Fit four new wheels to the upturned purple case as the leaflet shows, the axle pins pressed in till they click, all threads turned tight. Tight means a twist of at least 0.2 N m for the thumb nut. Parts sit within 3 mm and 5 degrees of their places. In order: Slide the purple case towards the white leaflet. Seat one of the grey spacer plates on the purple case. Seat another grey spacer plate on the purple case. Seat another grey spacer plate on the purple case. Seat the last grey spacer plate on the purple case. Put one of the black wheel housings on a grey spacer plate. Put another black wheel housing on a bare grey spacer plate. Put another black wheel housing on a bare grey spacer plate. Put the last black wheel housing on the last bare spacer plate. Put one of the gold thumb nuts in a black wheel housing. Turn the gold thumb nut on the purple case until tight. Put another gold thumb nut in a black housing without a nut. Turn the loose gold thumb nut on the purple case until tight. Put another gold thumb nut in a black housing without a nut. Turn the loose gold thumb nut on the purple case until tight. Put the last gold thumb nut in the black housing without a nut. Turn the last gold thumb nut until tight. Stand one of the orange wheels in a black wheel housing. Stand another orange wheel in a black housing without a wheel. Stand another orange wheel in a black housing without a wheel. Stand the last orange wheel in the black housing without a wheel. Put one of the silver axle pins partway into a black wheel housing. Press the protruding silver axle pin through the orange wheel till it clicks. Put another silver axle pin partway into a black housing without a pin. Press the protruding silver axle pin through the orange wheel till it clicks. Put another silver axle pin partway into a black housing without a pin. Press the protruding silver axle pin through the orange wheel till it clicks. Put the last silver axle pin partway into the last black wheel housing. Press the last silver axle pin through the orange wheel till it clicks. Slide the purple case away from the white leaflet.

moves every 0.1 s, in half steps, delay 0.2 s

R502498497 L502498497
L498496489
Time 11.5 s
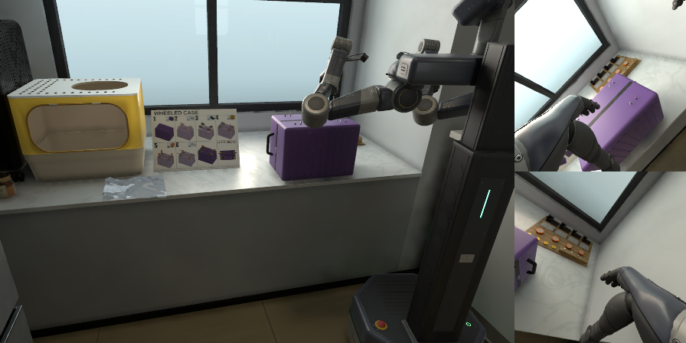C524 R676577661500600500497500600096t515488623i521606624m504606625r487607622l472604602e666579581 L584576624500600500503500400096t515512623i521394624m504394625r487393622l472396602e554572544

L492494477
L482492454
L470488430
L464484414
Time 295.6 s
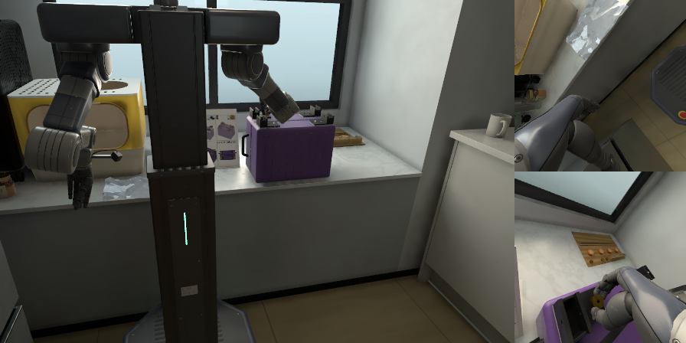C524 R516605661498600503573499569019t514529624i524563625m506563625r490541558l479540553e525574572 L364642497487586451528456415096t515512623i521394624m504394625r487393622l472396602e394568426

R498498502498586500500i499493498r500501499l500501499
R498498502498582500500
R498498502500578500500t505518495m500493497r499501499
R498498502500560500500
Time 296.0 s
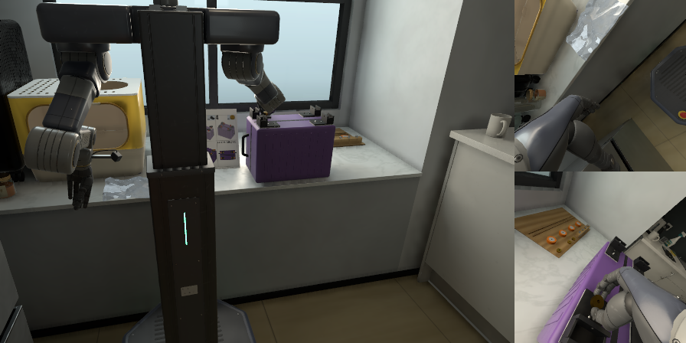C524 R516605661500600503600500504019t513529624i523563625m506563625r490542556l478542551e510566584 L364642497487586451528456415096t515512623i521394624m504394625r487393622l472396602e394568426

R498498500500540500500t506516495
R498498500500522500500
hold
hold
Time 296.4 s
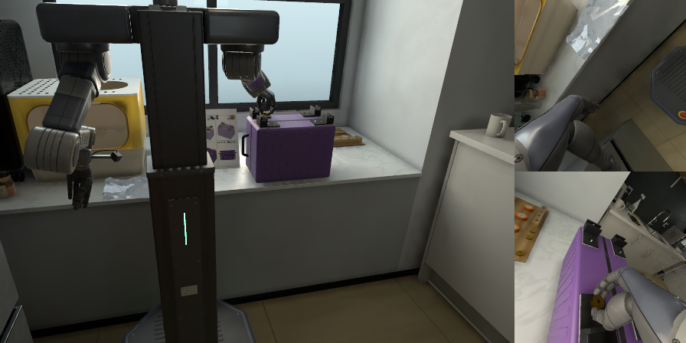C524 R516605661502600503596499472019t514530624i524564625m506564625r490542556l478542551e500556590 L364642497487586451528456415096t515512623i521394624m504394625r487393622l472396602e394568426

Rt504513497i499493498m500494498
R500496502500496502500t501505499i500497499m500498499
R500492502500490502500t500499500i500501500m500501500
R502490502500480500500t500498500i500502500m500502500
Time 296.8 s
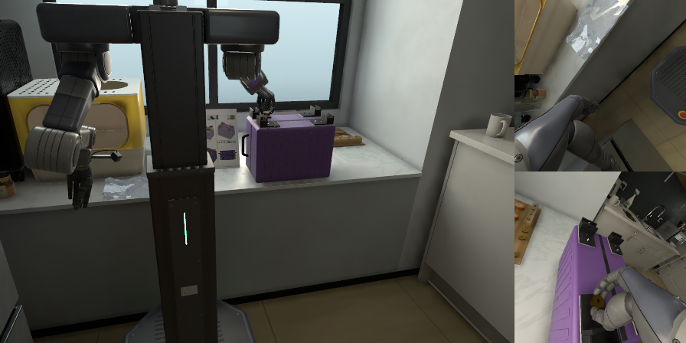C524 R516605661502600503596499470020t514529624i524564625m506564625r490542556l478542551e500556590 L364642497487586451528456415096t515512623i521394624m504394625r487393622l472396602e394568426

R502488500500456500500t501497500i500504500m500503500e552538474
R501492496498434500500e571552460
R501498494498420500500r500500501l500500501
R499498496500412502500i500501500m500501500r500500503l500498504
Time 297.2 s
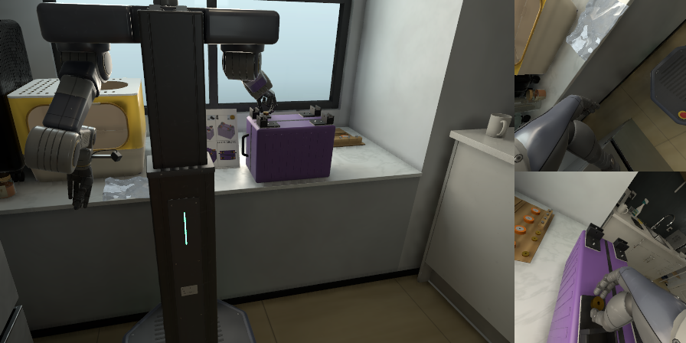C524 R516603662501600503600499494026t514526624i524567625m506567625r490542556l478542551e510564585 L364642497487586451528456415096t515512623i521394624m504394625r487393622l472396602e394568426

R499498496500410502500r500499504
R497502497500410500500r500500503l501499503e561534441
R497504497500410500500r500500502l501499502
R497504497500410500500r500500502l501500502
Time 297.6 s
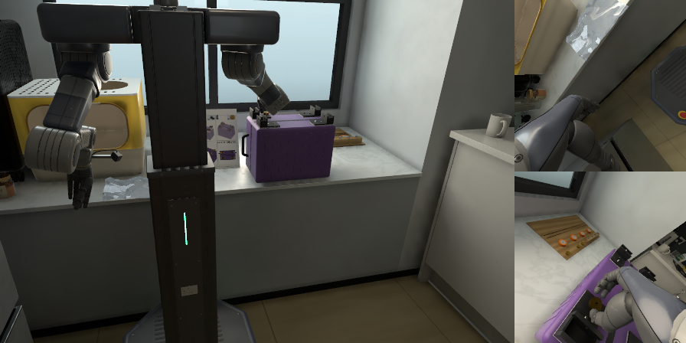C524 R516603661499600502583499556028t515525624i524568625m506568625r490542559l478540554e524574572 L364642497487586451528456415096t515512623i521394624m504394625r487393622l472396602e394568426

R500502498500410502500
R500500498500410502500r500500502l500500502e540498467
R502498498500410502500r500500502
R502498500500410502500t500499500r500500502l500500502
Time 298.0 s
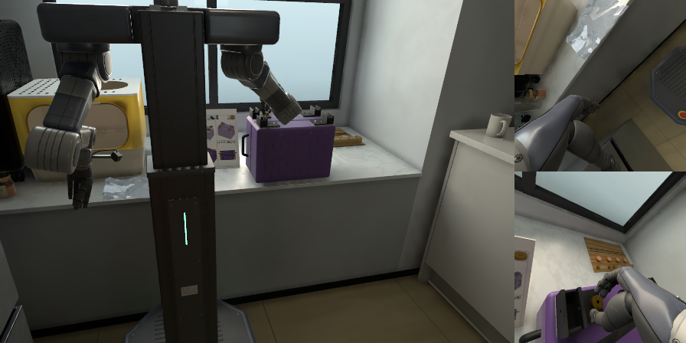C524 R516604661498600501529500596028t515525624i524568625m506568625r490542562l478540557e533576563 L364642497487586451528456415096t515512623i521394624m504394625r487393622l472396602e394568426

R502498500500410502500r500500502
R502496500500414502500l501500501
R500496500500432502500r500499501
R498496498502452502500r500499501
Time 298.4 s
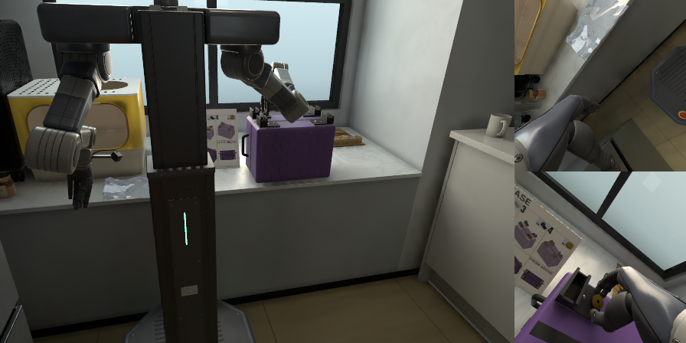C524 R516604661498600499462500593029t515525624i524568625m506568625r490542564l478540559e537571565 L364642497487586451528456415096t515512623i521394624m504394625r487393622l472396602e394568426

R497496497502474500500
R499496496500492500500r500499501
hold
R500498498
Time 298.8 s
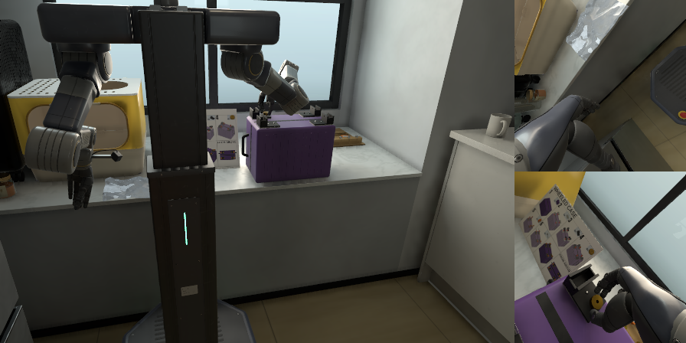C524 R516604661498600499436499577029t515525624i524568625m506568625r490541565l479539559e536568568 L364642497487586451528456415096t515512623i521394624m504394625r487393622l472396602e394568426

Rt500504500i500497500m500496500
R500500498500502500500i500496500m500495500
R500500498500504500500t500504500i500496500
R500502498500512500500t501500500i500501500m500499500
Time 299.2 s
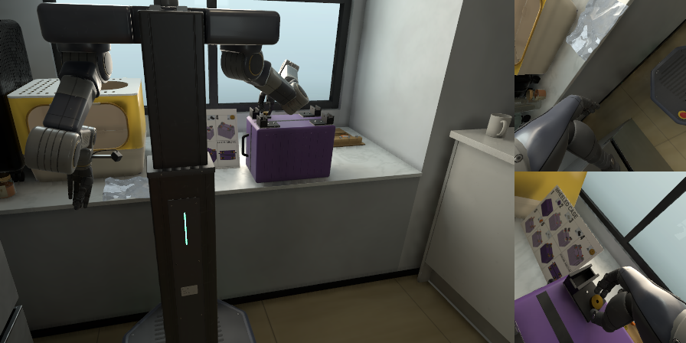C524 R516604661497600499437499578024t515527624i524566625m506565625r490540566l479539559e536568568 L364642497487586451528456415096t515512623i521394624m504394625r487393622l472396602e394568426

R500502498500524500500t501508498i499497499m500497498r500500499l500500499e507510484
R499502496500540500500t502517495i499493498m500493497r500500497l500500497
R497500497500554500500t502522493i499490497m500491496
R498498498500564500500r500500497
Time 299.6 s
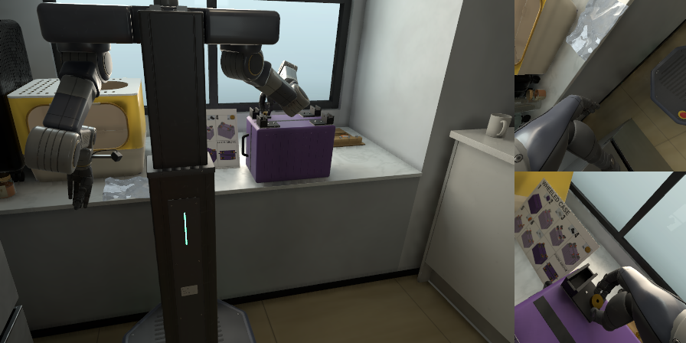C524 R517605661497600499452500588020t514529624i524565625m506564625r490540565l479539558e537570565 L364642497487586451528456415096t515512623i521394624m504394625r487393622l472396602e394568426

R496498499500568500500i498490497m499490496r500500497l501501498
R496498499502570500500t504520493l501501498
R498498500500570498500r500500497l501501498e487508505
R498498500500572498500t505521493l500500498
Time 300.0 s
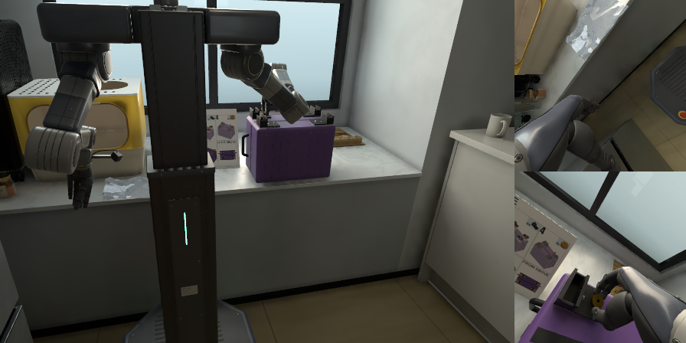C524 R516605661497600501500499600019t513530624i524564625m505563624r490540561l479540555e536576561 L364642497487586451528456415096t515512623i521394624m504394625r487393622l472396602e394568426

R498498500500576500500r500501497l500500498
R498500500500582500500
R498500500500586498500t505521493r500501498l500501498e458484548
R498498500500588498500
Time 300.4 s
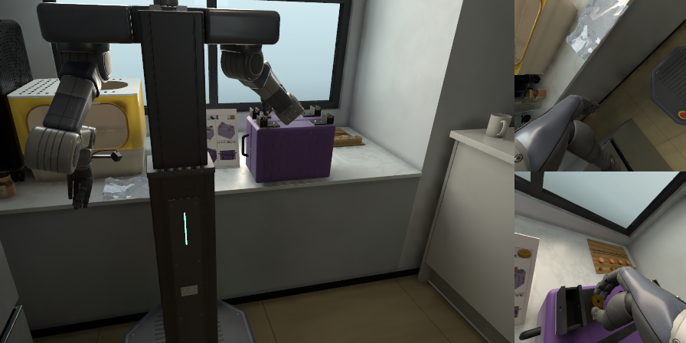C524 R516605661497600502554500584019t513530624i523563625m505563624r490541558l479541553e530576566 L364642497487586451528456415096t515512623i521394624m504394625r487393622l472396602e394568426

R498498502500588500500
R498500502498586500500m501491497r500501499
R498498502498586498500
R498498502500584498500
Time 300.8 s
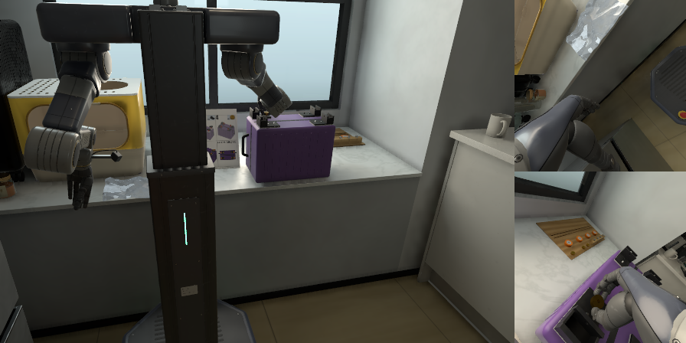C524 R516605661499600503594500534019t513529624i523563624m506563624r490541557l478541551e518571578 L364642497487586451528456415096t515512623i521394624m504394625r487393622l472396602e394568426

R498500502500578500500t506520494i499492498r499502499
R498500502500560500500
R498498502500540500500t508519494i499493498m499491496
R500498500500520500500t508518495m499491497
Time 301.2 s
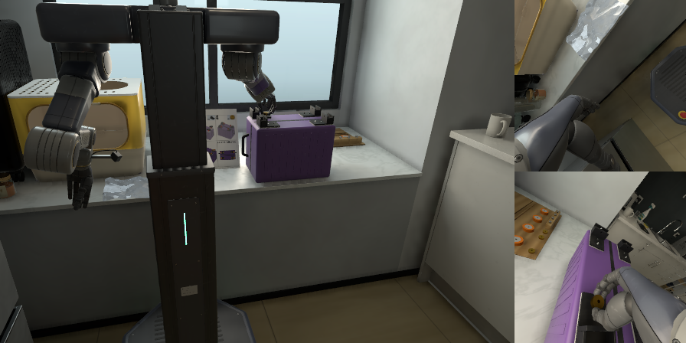C524 R516605661501600503598499480019t512530624i524563625m507564625r490543556l478541551e503559588 L364642497487586451528456415096t515512623i521394624m504394625r487393622l472396602e394568426

R500500500t508516495i499493498m499492497
hold
Ri499494498
Rt504513497i499495499m500494498
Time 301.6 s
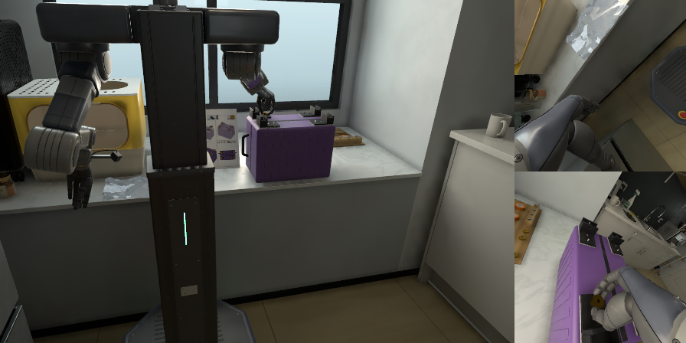C524 R516605661502600503596499471019t514530624i524563625m505563625r489543556l478542551e500556590 L364642497487586451528456415096t515512623i521394624m504394625r487393622l472396602e394568426

R500498502t501505499i500498499m500498499
R500496502t500499500i500501500m500501500
R500494500500492502500t500498500i500502500m500502500
R502490500498482502500t501497500i500503500m500503500
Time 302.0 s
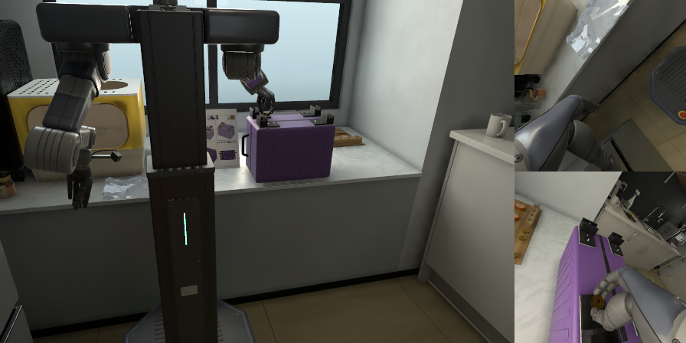C524 R516605661502600503596499471022t514528624i524564625m505565625r489543556l478542551e500555590 L364642497487586451528456415096t515512623i521394624m504394625r487393622l472396602e394568426

R502490500498460500500i500503500e548534477
R502492498500438500500i500502500e567550462
R501498494500424500500m501501500r500498504l500500502e573558451
R499496494500416502500t500499500i500501500m501501500r500499504l500499503
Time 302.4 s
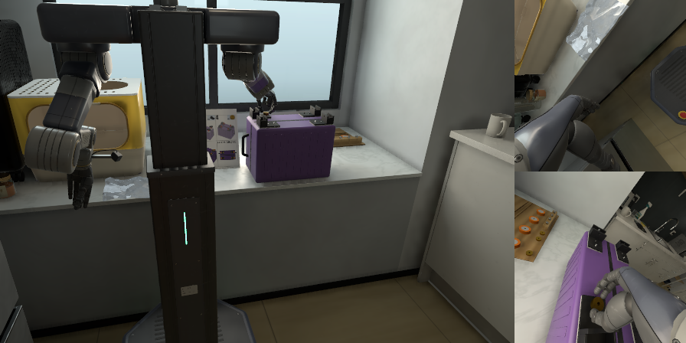C524 R517603662501600503600499499027t514526624i524567625m505567625r489543556l478542551e510563585 L364642497487586451528456415096t515512623i521394624m504394625r487393622l472396602e394568426

R499500496498410502500
R500500498500410500500r500499503
R497504497500410500500r500498503l500500502e556528440
R497504497500410500500
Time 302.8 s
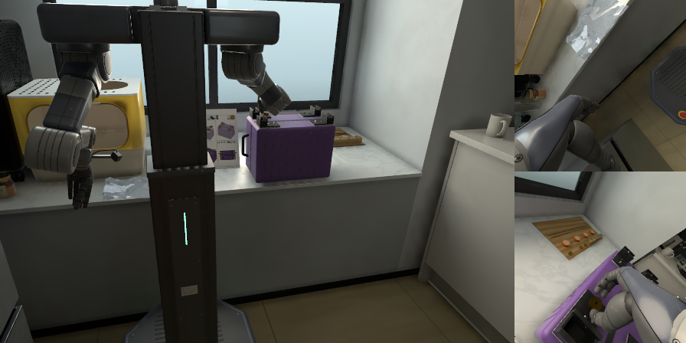C524 R516603661499600502580500560028t514525624i524568625m506568625r490542560l478541554e524573573 L364642497487586451528456415096t515512623i521394624m504394625r487393622l472396602e394568426

R497502497500410502500r500500502
R500500498500410502500m500501500r500500502l501500502e539502463
R502498498500410502500
R502498500500410502500r500500502
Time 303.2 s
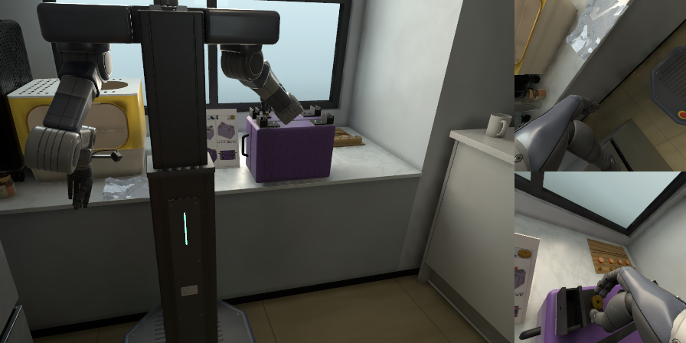C524 R516604661498600500524500597029t514525624i524568625m506568625r490540563l478541556e533576563 L364642497487586451528456415096t515512623i521394624m504394625r487393622l472396602e394568426

R502498500500410502500r500500502l500500501
R502496500502412502500
R500496500502428502500l500499501
R498496498500448502500
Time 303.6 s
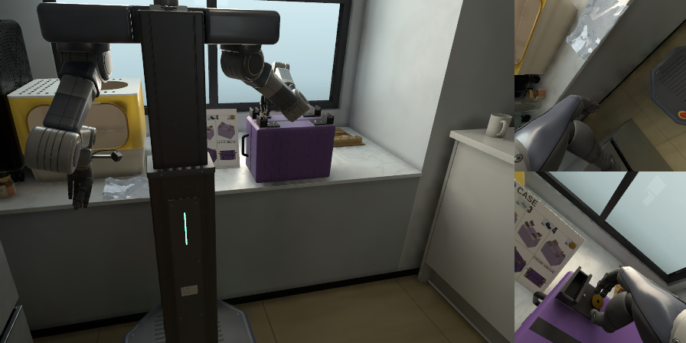C524 R516604661498600499458500591029t514525624i524568625m506569625r490540566l478540558e537571564 L364642497487586451528456415096t515512623i521394624m504394625r487393622l472396602e394568426

R497496497500470500500
R500496498l501500501
hold
Rl501500501
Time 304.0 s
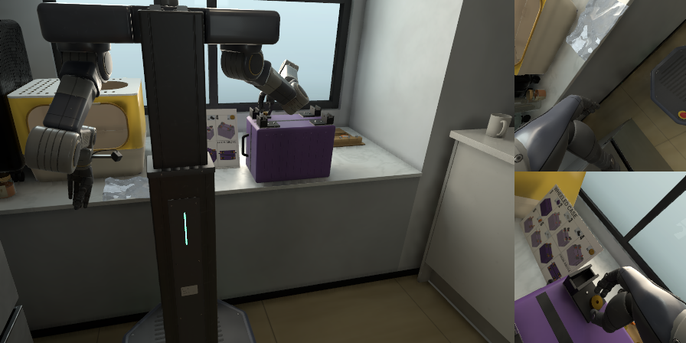C524 R516604661498600499437499577029t514525624i524568625m506569625r490540566l478540559e536568568 L364642497487586451528456415096t515512623i521394624m504394625r487393622l472396602e394568426

Rt501501500i500499500m500497500
Rt501504500i500496500m500495500
R499500496500502500500m500495500
R499502496500510500500t500503500i500496500
R499502496500520500500t500501500i499500500e507508486
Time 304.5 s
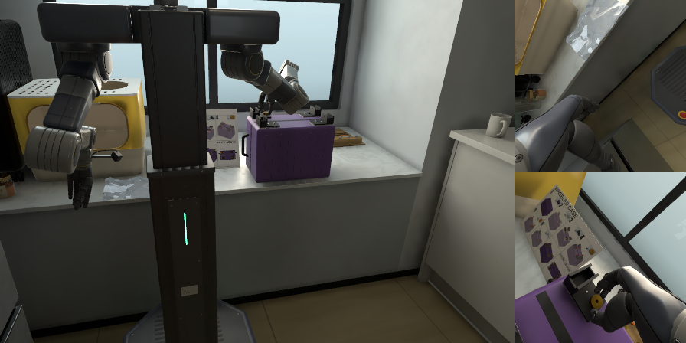C524 R516604661498600499437499578024t515527624i524566625m506566625r490540566l479540559e536568568 L364642497487586451528456415096t515512623i521394624m504394625r487393622l472396602e394568426

R499502496500538500500t501510498i499496499m500496498r500500498l500500499
R500502498500554500500t502518494i499492497m500492496r500500497l500500497
R500500498500562500500t503521493i499490497m500490496
R498500498500566500500t502521493i498490497m500489496r500500497l501500498
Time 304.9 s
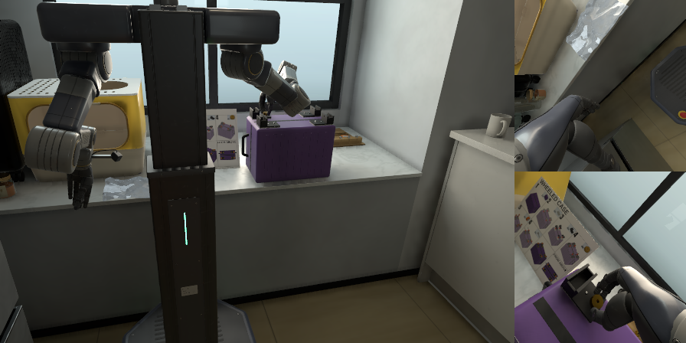C524 R516605661497600499455500589020t515529624i524565625m506564625r490540565l479540559e537571563 L364642497487586451528456415096t515512623i521394624m504394625r487393622l472396602e394568426

R498498498500570500500r500500497l501501498
R498498498500570500500l501501498e488510503
R498500498500572500500t503520493m499490496r500500497l500500498
R498500498500576500500l500500498
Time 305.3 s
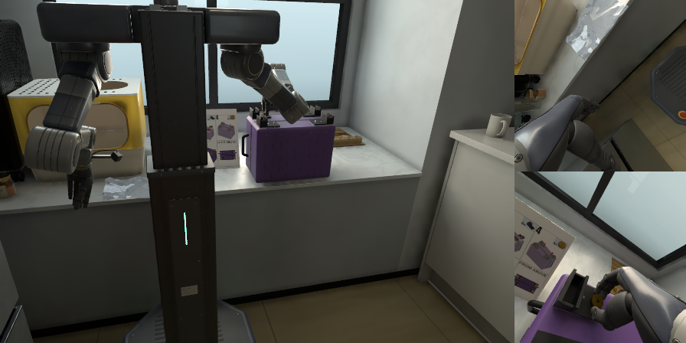C524 R516605661497600500504500600019t515530624i523564625m507563625r490540561l479540555e535575562 L364642497487586451528456415096t515512623i521394624m504394625r487393622l472396602e394568426

R498500500500582500500r500501497l500500498
R498500500500586500500e459486548
R498500500500586500500r500501498l500501498
R498500500498586498500
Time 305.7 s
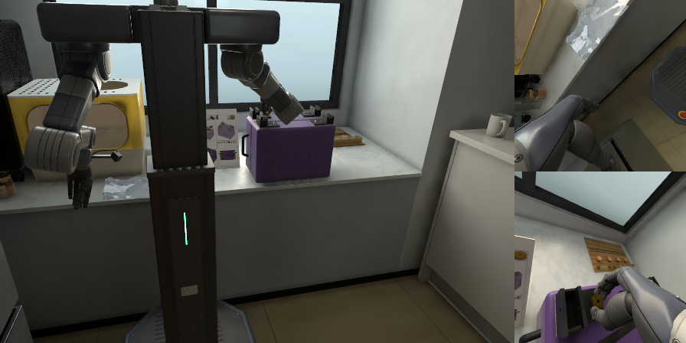C524 R516605661498600502558499581019t515530624i523564625m506563625r490540558l479540553e528575568 L364642497487586451528456415096t515512623i521394624m504394625r487393622l472396602e394568426

R498500502498588498500
R498500502500588500500t503521493r500501499
R498500500500584500500e433446558
R498500502498578500500
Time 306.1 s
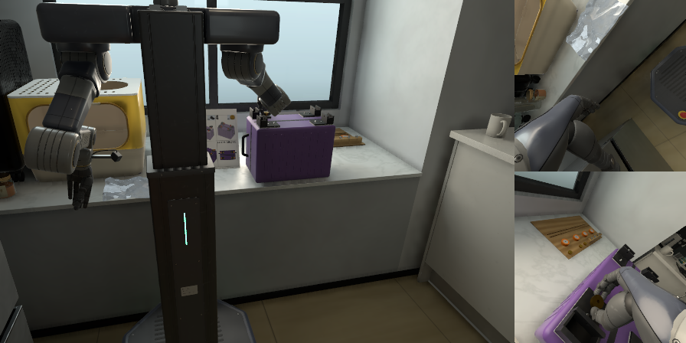C524 R516605661500600503596499529019t514529624i523563624m506563625r490541557l478541551e515569580 L364642497487586451528456415096t515512623i521394624m504394625r487393622l472396602e394568426

R498500502498564500500i499492498r499502499
R498500500500544500500
R500500500500524502500
R500500500500510502500t505519494
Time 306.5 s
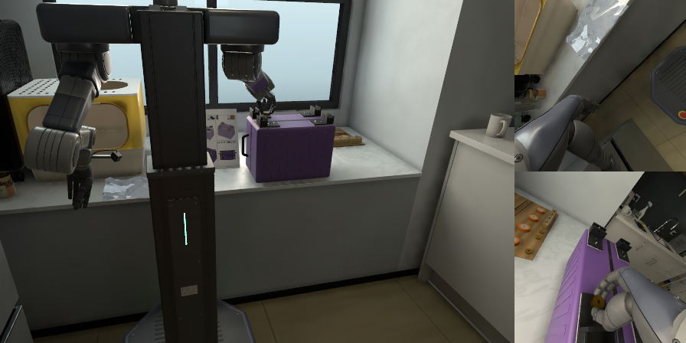C524 R516605661502600502597499478019t513530624i523563625m506563625r490543556l478541551e502556590 L364642497487586451528456415096t515512623i521394624m504394625r487393622l472396602e394568426

hold
Rt505518495m500491497
Rt505516495i499493498m500492497
R500498500t502508498i500497499m500496499
